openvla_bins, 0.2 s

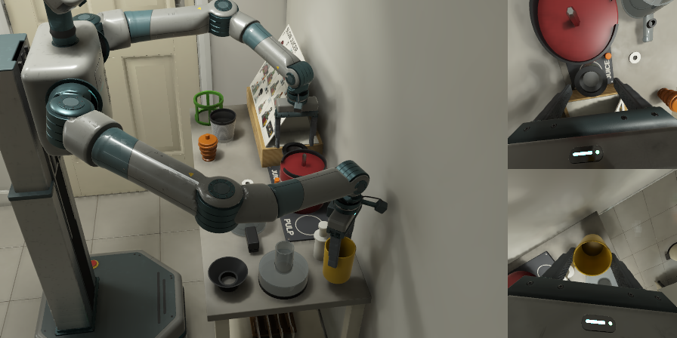R 232 223 1487, 0 77 63, -49 55 -68, 83. L 136 -89 1845, -1 77 64, -100 6 -8, 103. Base. Camera 1242, 0 -78 -63

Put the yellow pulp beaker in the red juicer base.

127 97 108 128 131 130 146 105 116 118 128 126 127 205 128 128 128
